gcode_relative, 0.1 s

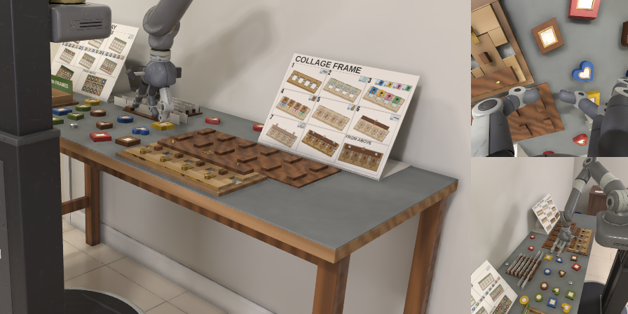R 357 -66 70, 1 2 -100, 45 89 3, 31, tips 0 -28 157, 30 123 159, 0 26 160, -30 124 157. Base. Camera -941 -1239 539, 78 54 -32, 58 -81 6

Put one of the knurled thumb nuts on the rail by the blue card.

G91 G1 X2.6 Y25.2 Z-0.4 A0.4 B-0.1 C9.0 S31.8
M100 (index) 0.0 1.0 -0.5
